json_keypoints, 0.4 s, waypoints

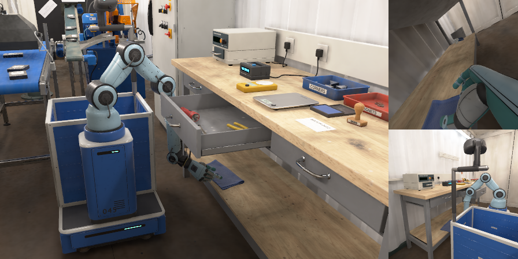R 276 601 326, -3 90 -43, 100 1 -6, 51, tips 18 9 148, 18 102 149, 7 52 88, -12 48 79, -26 47 71. Camera 1983 -121 1301, -88 30 -36, 32 95 0
{"arm": {"points": [280.0, 492.8, 378.1, 240.7, 600.4, 327.9, 311.2, 601.1, 323.9], "thumb": [17.8, 8.6, 147.9], "index": [18.1, 102.0, 149.3], "middle": [7.0, 52.0, 88.1], "ring": [-11.9, 48.1, 78.9], "little": [-25.8, 46.9, 70.7]}}

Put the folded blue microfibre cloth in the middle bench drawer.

{"arm": {"points": [279.2, 528.2, 423.2, 232.5, 611.9, 342.9, 302.5, 617.0, 338.3], "thumb": [18.1, 8.2, 148.1], "index": [18.1, 102.2, 149.3], "middle": [6.8, 52.2, 88.4], "ring": [-11.3, 48.0, 78.7], "little": [-25.6, 46.9, 70.8]}}
